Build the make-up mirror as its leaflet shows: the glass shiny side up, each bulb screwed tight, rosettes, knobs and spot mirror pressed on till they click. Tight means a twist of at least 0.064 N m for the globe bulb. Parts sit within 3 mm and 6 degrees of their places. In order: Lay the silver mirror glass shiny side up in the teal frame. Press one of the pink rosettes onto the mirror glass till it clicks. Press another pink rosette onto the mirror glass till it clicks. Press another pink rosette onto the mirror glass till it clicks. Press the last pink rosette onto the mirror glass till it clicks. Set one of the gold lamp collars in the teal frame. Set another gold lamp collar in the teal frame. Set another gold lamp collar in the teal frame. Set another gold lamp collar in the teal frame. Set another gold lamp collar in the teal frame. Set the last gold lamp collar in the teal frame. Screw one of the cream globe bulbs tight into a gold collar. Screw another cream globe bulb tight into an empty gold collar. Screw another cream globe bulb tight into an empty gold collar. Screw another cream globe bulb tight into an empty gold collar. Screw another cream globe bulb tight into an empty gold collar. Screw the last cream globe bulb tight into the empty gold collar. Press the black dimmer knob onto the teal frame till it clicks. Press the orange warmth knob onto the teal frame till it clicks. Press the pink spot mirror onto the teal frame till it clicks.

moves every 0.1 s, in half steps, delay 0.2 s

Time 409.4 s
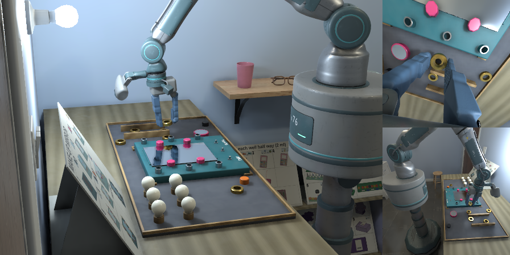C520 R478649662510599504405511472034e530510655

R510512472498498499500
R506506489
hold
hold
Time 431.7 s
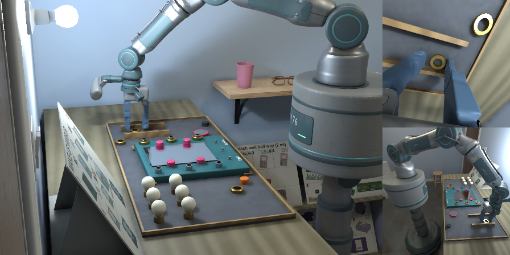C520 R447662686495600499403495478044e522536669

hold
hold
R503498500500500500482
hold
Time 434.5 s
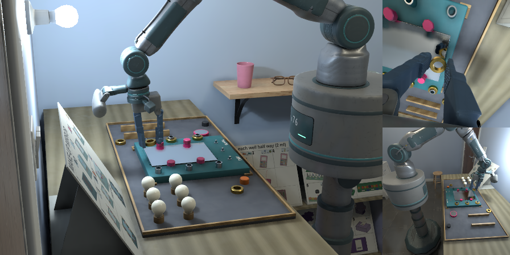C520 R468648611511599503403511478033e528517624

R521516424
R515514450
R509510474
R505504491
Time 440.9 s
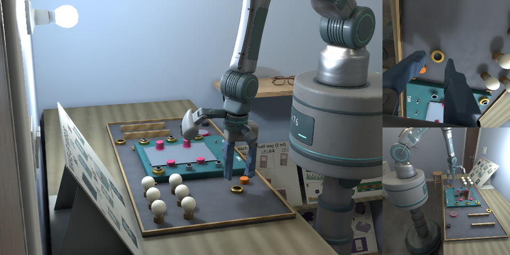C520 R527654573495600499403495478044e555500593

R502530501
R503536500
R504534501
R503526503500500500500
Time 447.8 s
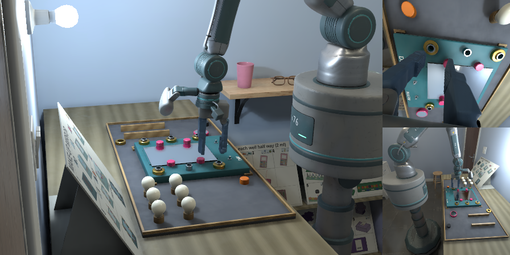C520 R509649607495600499400495495044e545495618

R425486573500550500500
R425488573502550501500
R425492573502552501500
R425494573502552501500
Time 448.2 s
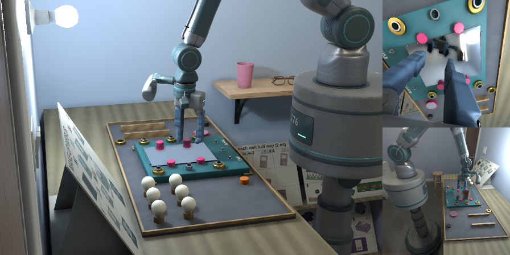C520 R492646622496600501406496533044e540497629

R423496571502550501500
R424500570502550501500
R426502571502550501500
R426504571503550503500
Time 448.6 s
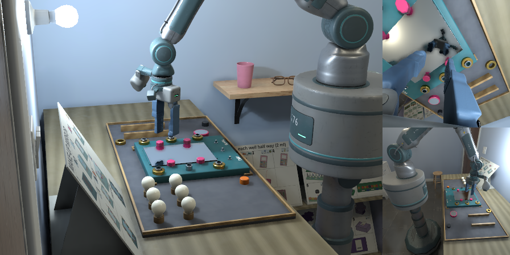C520 R475645638497600503425496566044e534503639

R424508570503550503500
R426510568502550501500
R426512568502550501500
R436518559502542501500
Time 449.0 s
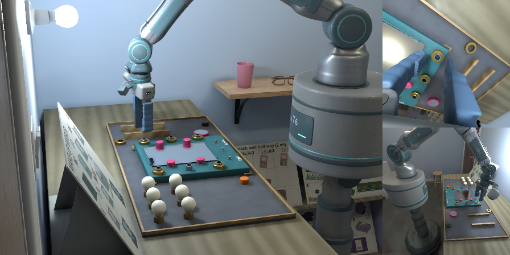C520 R458647654498600504456495590044e528513647

R451522547500534503500
R469522531500522503500
R486516514502510501500
R496508502502504501500
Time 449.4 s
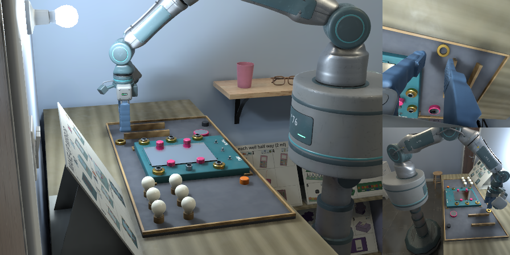C520 R444652666500600505485495599044e522528654

R501502498
hold
hold
hold
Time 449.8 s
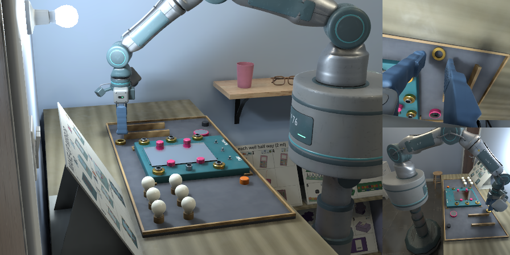C520 R443654667500600505488495599044e520533655

hold
R503496497
R504496495
R504496495
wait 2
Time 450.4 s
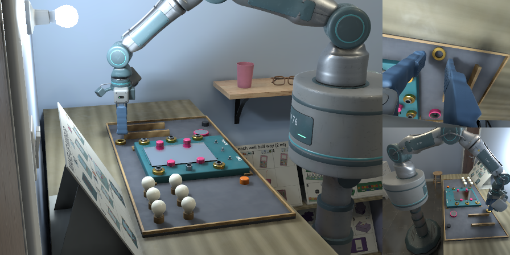C520 R443654667500600505488495599044e520532655

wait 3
R503506500
R503516500
R501528498
R501536498
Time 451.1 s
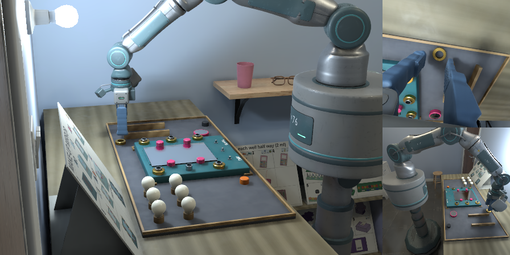C520 R443655667500600505487495599044e520533655

R504536498
R504526498
R503516500
R503506500
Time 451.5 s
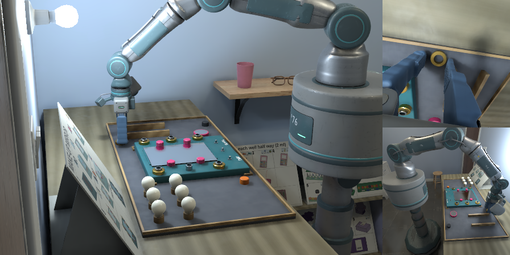C520 R443663666500600505487495599044e519539655

R503502500
hold
R503498497500498500482
hold
hold
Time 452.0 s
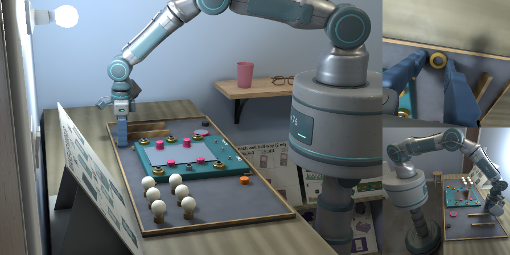C520 R443665667500600505487495599044e518541655

R503498500
R503496500
R503484500
R504466498
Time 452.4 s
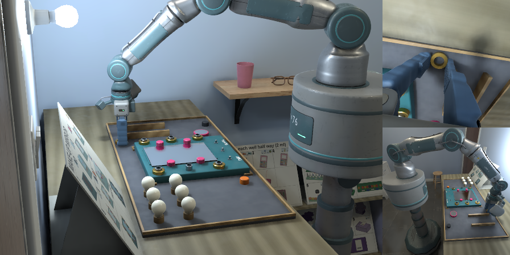C520 R443665666500600505487495599034e518541655

R509444492497498500500
R514432483496496499500
R529438465488490498500
R543452445483484496500
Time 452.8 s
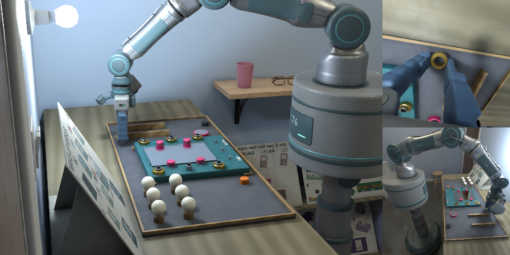C520 R444659666499600504486496599034e520535655

R555466431481478495500
R562478422484476494500
R568484418491474495500
R566486420497474497500
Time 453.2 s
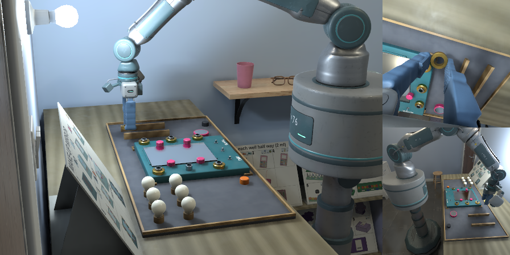C520 R452648656501600494475506597034e524522653

R566490420498474499500
R566494420498474499500
R565498421498474499500
R565500421500474500500
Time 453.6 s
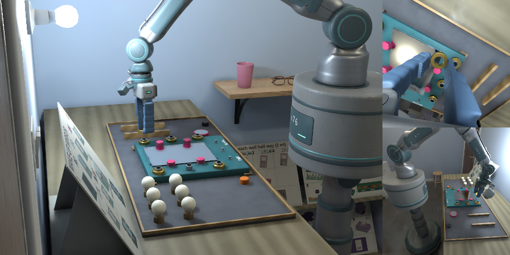C520 R466646638504599491457510590034e528512645

R565504421500476500500
R567506423498476499500
R567510423498474499500
R564514423498474499500
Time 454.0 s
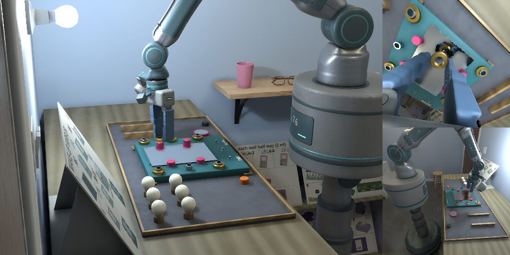C520 R479646621506600492440510580034e533506634

R557516431500478500500
R549518444500482500500
R533516463498488499500
R518510481498492499500
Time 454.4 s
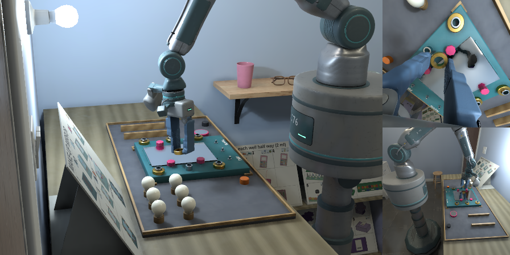C520 R493650605508599493427510567034e536504623

R508504494
hold
hold
hold
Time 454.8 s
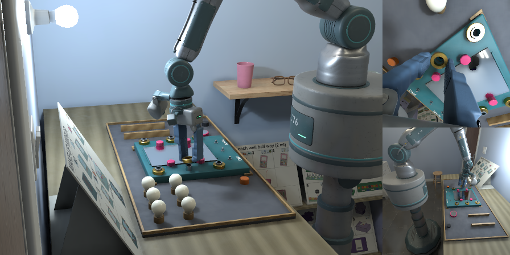C520 R497653600509599494422511562034e537505618

hold
R502498501
R500498503
hold
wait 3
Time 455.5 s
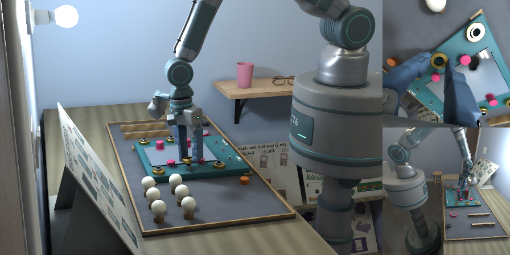C520 R497653600509599494422511562034e536506618

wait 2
R502500501
R503506503
R503508503
R503508503
R503506500499500502500
R503506500
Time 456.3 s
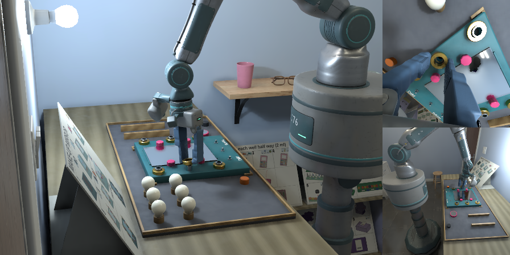C520 R497654600509599494422511562034e536507618

R504504498
R504502498502500501500
R506500499503500505500
R504498501508500509500
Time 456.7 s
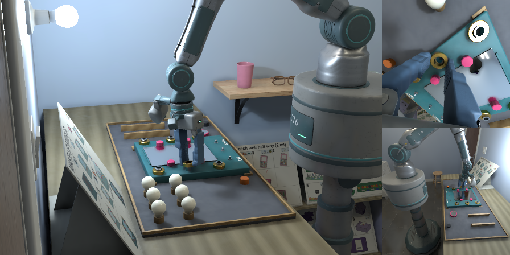C520 R498656600508599493422511562034e535508618

R503500503511500512500
R502502501513500513500
R502504501510500510500
R502506501505500507500
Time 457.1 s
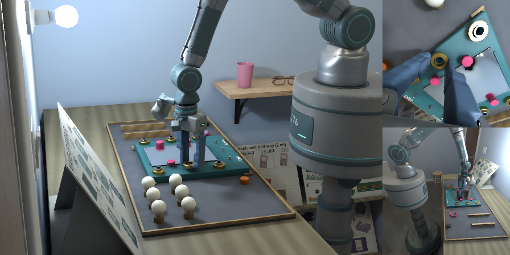C520 R498657600500600500422500563034e537506615

R502508501
R500506500
hold
hold
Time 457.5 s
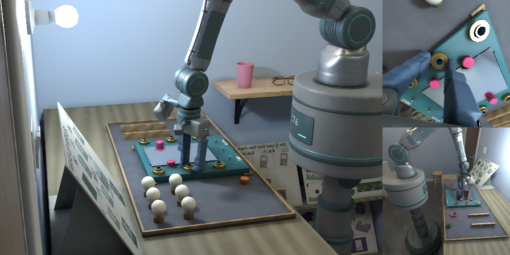C520 R497658600496600503422495563034e537507613

hold
R504500501500500500510
hold
hold
hold
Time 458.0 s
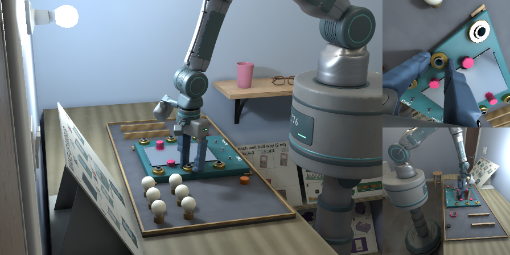C520 R497659600496600503422495563042e537508613

R502498501
R500498503
R499492504
R499478504
R500464500500494500500
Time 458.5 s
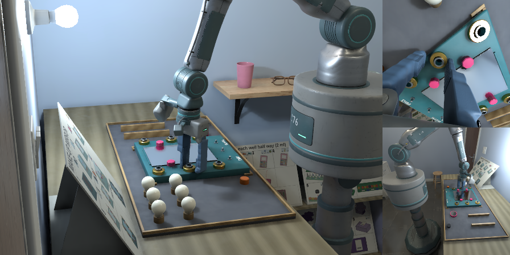C520 R497658600496600503422495563044e537508613

R501452493498482499500
R498450483498464496500
R496460471499438494500
R496476461499414494500
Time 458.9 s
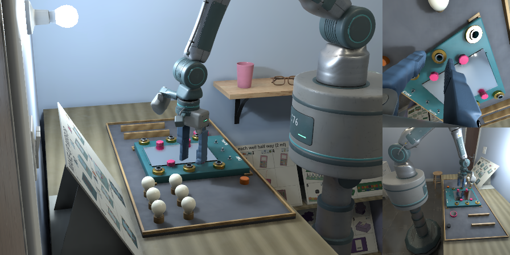C520 R497651599497600502416496555044e540503614

R497486453498402496500
R495492452500396497500
R495494452500394500500
R494496454500396500500
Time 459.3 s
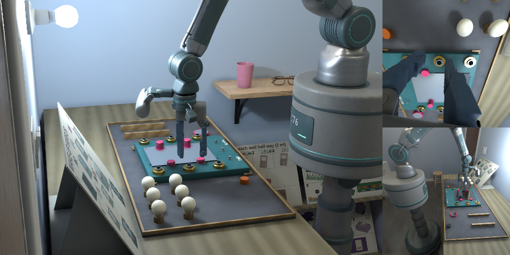C520 R496646590500600501400500492044e543501612

R494496454498396499500
R496500455498396499500
R496502455499396502500
R494504454499396502500
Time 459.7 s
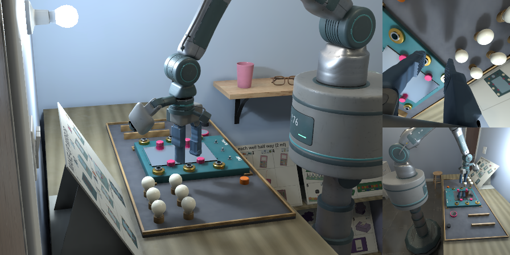C520 R494646580500600501436501423044e543503606

R496506455500400500500
R497506463498414499500
R496504473498438499500
R499502486500462500500
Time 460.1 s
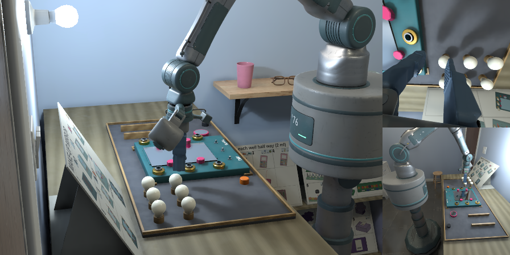C520 R493647569500600501507501400044e544507600

R501498496500484500500
hold
hold
R502498501
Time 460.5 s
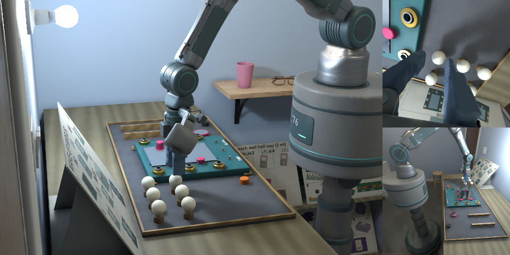C520 R492648566500600501532501405044e543510598

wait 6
R502496504
hold
hold
R500498503
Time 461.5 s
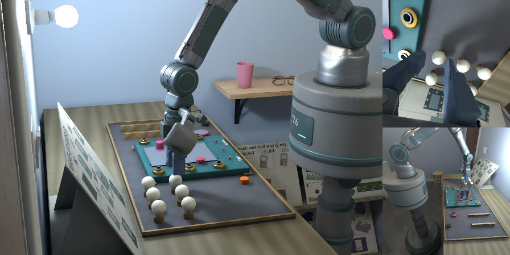C520 R492648566500600501531501405044e543509598

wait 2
R502504501
R502516501
R500530503499498502500
R502542504
R502538504
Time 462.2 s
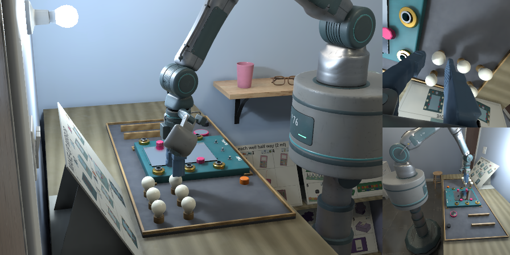C520 R492650566500600501531501405044e543511598

R502530504
R499516504
R501506506499500502485
R500500503
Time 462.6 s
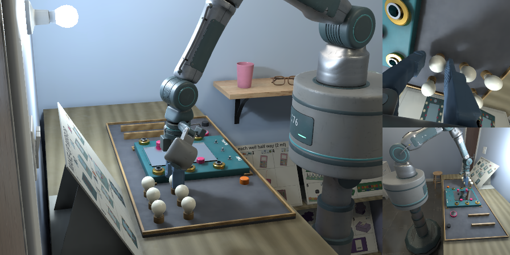C520 R492658567500600500532500405044e540516596

hold
hold
hold
R502486504
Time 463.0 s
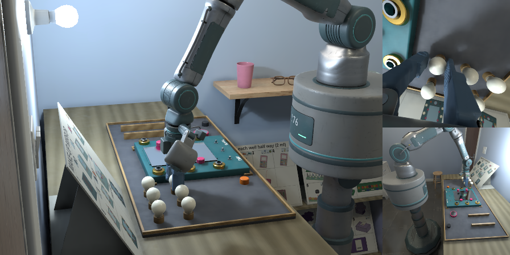C520 R492660567499600500532500405033e540517596

R502470504
R500452510500494500500
R496438520501484498500
R488442542501466498500
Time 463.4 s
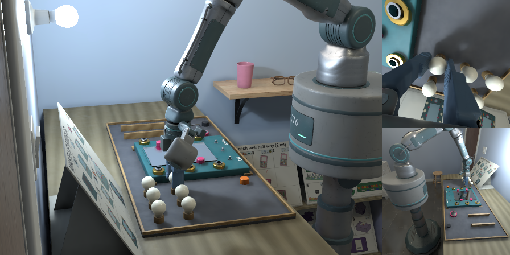C520 R492657567499600500532500405033e540515597

R481456564501448498500
R475470583500432500500
R472476594500422500500
R471482598503418500500
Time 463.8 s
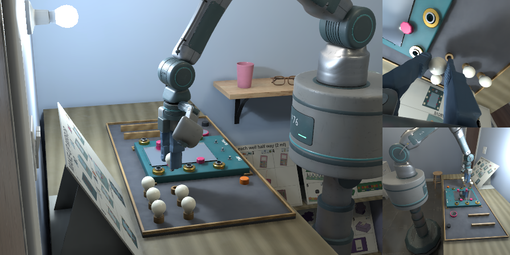C520 R489646575499600500554500416033e542507604

R468486598503418500500
R468492598503418500500
R471494598503418500500
R471496598502416501500
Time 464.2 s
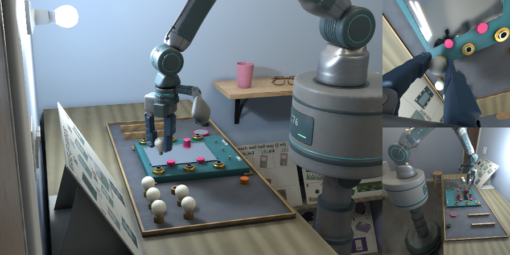C520 R482642596500600499593500462033e539503616

R471498598502416501500
R471504598503418503500
R469506597503418503500
R469508597504418501500
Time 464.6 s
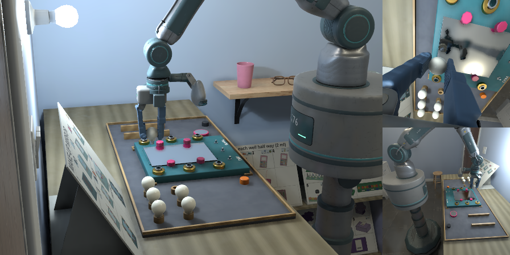C520 R475642617500600499597500525033e535503629

R471512595503418500500
R474516588502424501500
R475516578503432503500
R481512557503450503500
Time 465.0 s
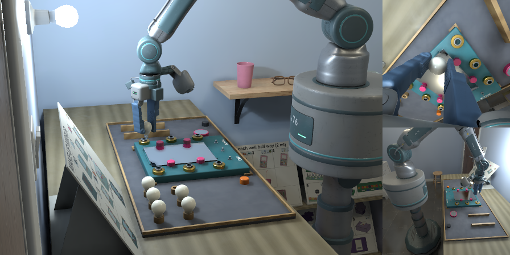C520 R468644638501600499564500577033e531508641

R490508534502470501500
R500504513502486501500
hold
hold
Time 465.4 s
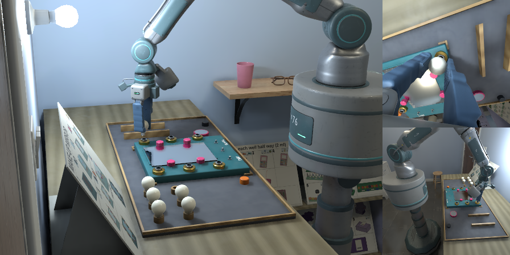C520 R464648651500600499530501595033e528512649

hold
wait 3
R503498497
hold
R503496497
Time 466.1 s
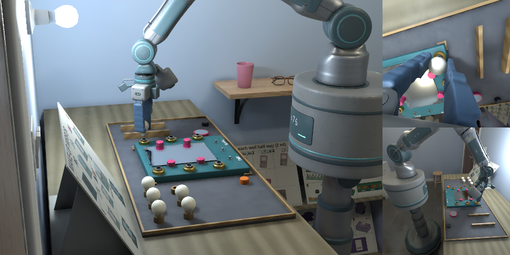C520 R464648652500600500529500596033e528512649

R503496497
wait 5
R503498500
R504504498
R505508497
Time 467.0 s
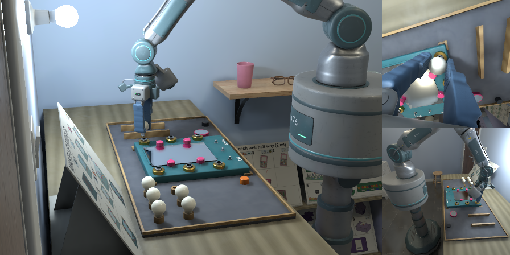C520 R464648651500600500529500596033e528512649

R505508497
R504508498
R503508500
R503508500
